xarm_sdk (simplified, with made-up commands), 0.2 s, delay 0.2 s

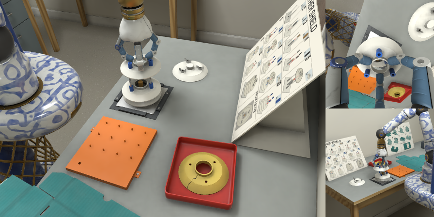R 398 167 118, 1 1 -100, 100 -5 1, 39, tips 0 -28 132, 23 14 132, -24 14 132. Base. Camera 729 -473 614, -28 67 -69, 94 34 -6
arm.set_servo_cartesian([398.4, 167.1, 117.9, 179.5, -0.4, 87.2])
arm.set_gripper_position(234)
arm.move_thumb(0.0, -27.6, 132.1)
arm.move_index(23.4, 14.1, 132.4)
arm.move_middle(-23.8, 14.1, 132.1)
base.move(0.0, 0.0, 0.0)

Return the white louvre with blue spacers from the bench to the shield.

arm.set_servo_cartesian([401.0, 147.7, 115.2, 179.6, 0.0, 87.1])
arm.set_gripper_position(145)
arm.move_thumb(0.0, -24.6, 131.0)
arm.move_index(19.2, 10.9, 130.2)
arm.move_middle(-20.0, 11.9, 130.3)
base.move(0.1, -0.1, 0.0)
